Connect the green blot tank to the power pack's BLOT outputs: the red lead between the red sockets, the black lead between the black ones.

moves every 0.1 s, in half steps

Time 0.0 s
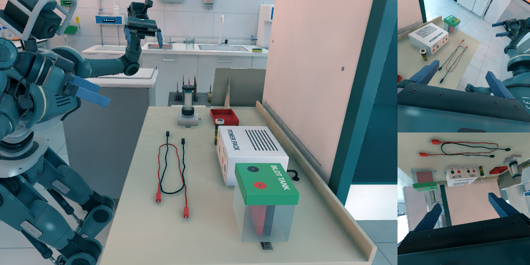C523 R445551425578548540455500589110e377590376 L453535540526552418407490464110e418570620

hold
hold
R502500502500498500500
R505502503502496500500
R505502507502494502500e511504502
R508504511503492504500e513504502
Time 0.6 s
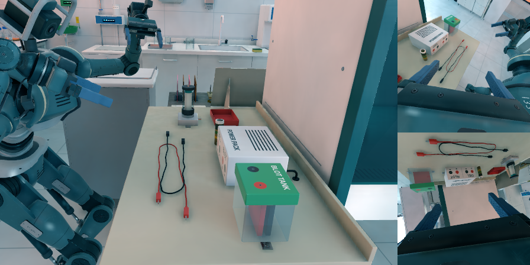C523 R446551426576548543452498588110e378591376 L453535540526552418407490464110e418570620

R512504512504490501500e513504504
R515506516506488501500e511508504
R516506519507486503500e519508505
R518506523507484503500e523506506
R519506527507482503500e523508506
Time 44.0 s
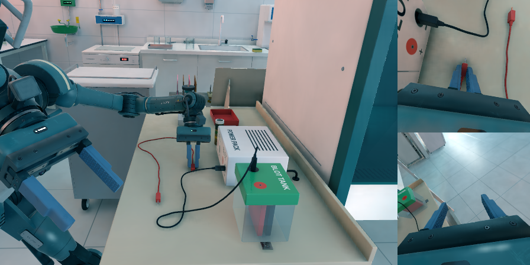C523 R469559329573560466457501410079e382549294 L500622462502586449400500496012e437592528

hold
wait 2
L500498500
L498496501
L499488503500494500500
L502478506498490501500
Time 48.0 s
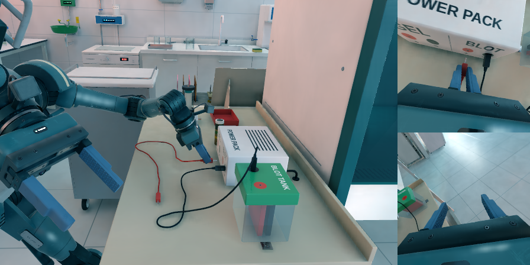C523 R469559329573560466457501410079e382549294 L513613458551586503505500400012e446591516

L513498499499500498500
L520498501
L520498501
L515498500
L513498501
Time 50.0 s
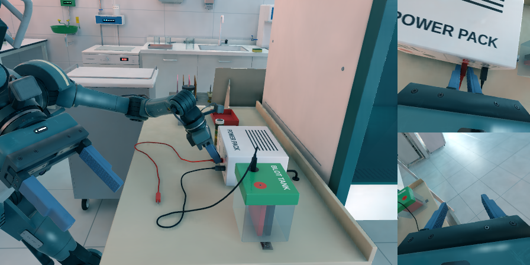C523 R469559329573560466457501410079e382549294 L520612458552585502505500400021e448589513

hold
L501502502
hold
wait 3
L500498500
L497496499
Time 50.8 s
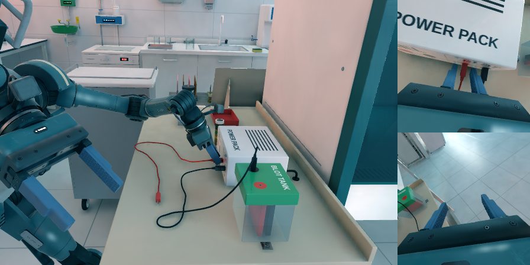C523 R469559329573560466457501410079e382549294 L520612458552585503505500400030e448589513

L491486499
L484476498500502500506
L475468497500506500500
L469466493500512500500
L467474487499522498500
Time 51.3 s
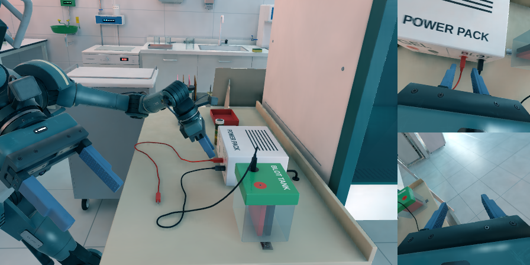C523 R469559329573560466457501410079e382549294 L514605457553585499498500400036e448587515

L467484481497530499500
L466492479497536499500
L466494479499538498500
L467496477499538498500
L467496477497538499500
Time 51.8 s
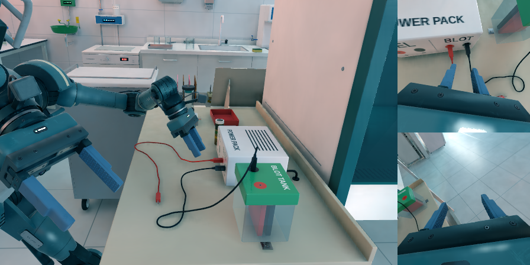C523 R469559329573560466457501410079e382549294 L505603451551584480465499406036e444588521

L465496477497538499500
L463496478497538499500
L465496477497538499500
L465496477499538498500
L465496477499538498500
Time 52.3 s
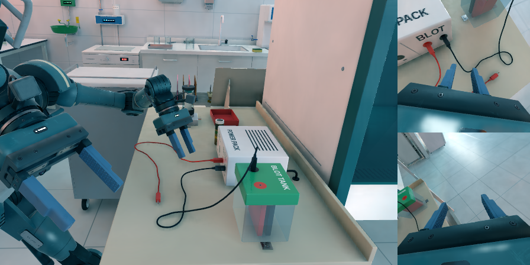C523 R469559329573560466457501410079e382549294 L495602445542583462434499425036e441588525

L463498478497540499500
L465502477497538499500
L466506475497538499500
L467506472497538499500
L467508472497538499500
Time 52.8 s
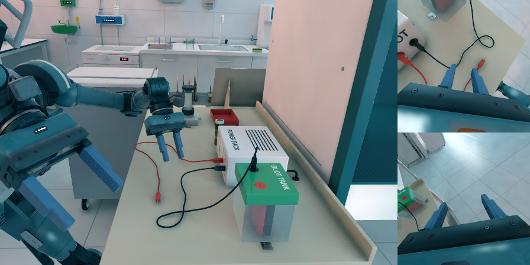C523 R469559329573560466457501410079e382549294 L486602438526581448412499453036e439590526

L468508474499538498500
L468510474499538498500
L470512473497538499500
L473514474497534499500
L480522476499526498500
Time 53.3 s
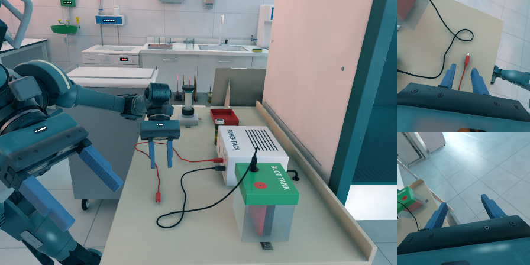C523 R469559329573560466457501410079e382549294 L478606431509580441401500485036e440592524

L487530477499516498500
L493532481500508500500
L499526486
L501516493
L501508497
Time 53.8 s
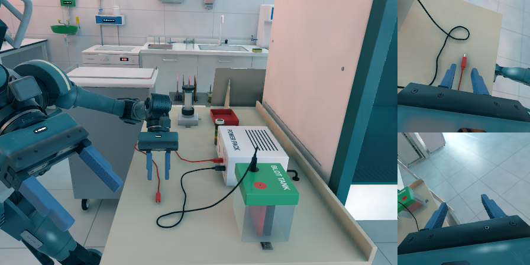C523 R469559329573560466457501410079e382549294 L477612427506580440400500491036e440596521

hold
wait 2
L499502498
L500506494500500500485
L500518485
L502530478
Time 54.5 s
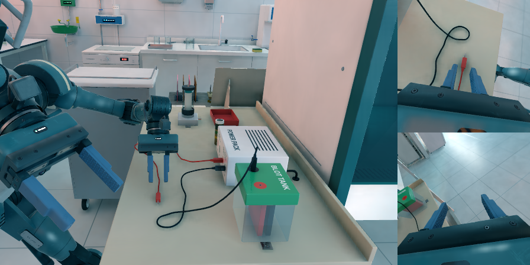C523 R469559329573560466457501410079e382549294 L477614426506580440400500490025e441597520

L501532476
L503526480499498498500
L502520484
L502516488
L501508493
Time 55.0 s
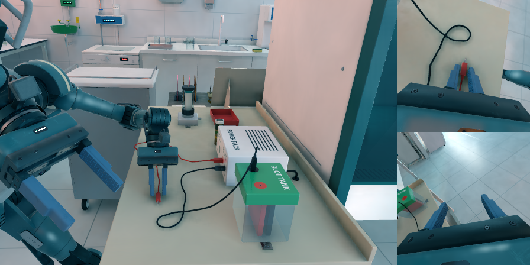C523 R469559329573560466457501410079e382549294 L477621421507580440401501490021e441600517

L501504497
hold
L500500500
L500498500500500500479
hold
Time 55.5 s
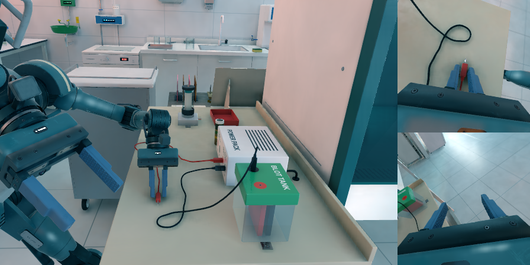C523 R469559329573560466457501410079e382549294 L477621420507580440401501490016e441600516

hold
L500500500
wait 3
L500496500
L500486504503504497500
L500474506506508493500
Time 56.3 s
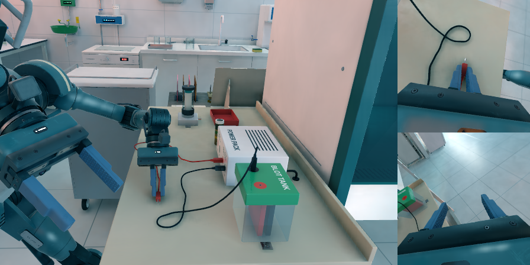C523 R469559329573560466457501410079e382549294 L477620420507580441400502491012e441599516

L506466504510514487500
L510458498513518484500
L516458491516522481500
L521462487517524478500
L523464482519524477500
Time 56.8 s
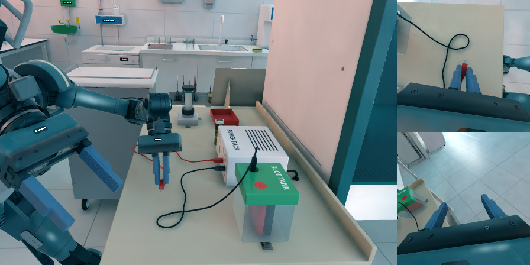C523 R469559329573560466457501410079e382549294 L481610419510586450402517510012e448591511

L525462481518524476500
L525462481518524476500
L525462481519524477500
L525462481519524477500
L527462481518526476500
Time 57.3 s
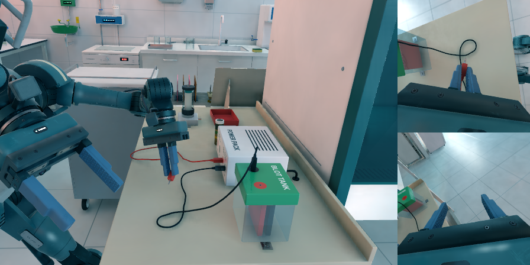C523 R469559329573560466457501410079e382549294 L488600414520590462413534536012e455579500

L527462481518526476500
L527462481518524476500
L525462481516524476500
L525460481517524478500
L527460481519524477500
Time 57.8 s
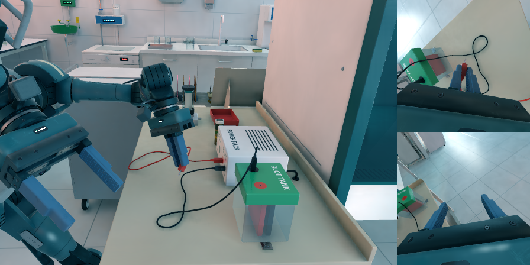C523 R469559329573560466457501410079e382549294 L495589409532590471433543561012e458568491

L529462480518524476500
L533468480518526476500
L535472480518526476500
L539476480518524476500
L544478480519524477500
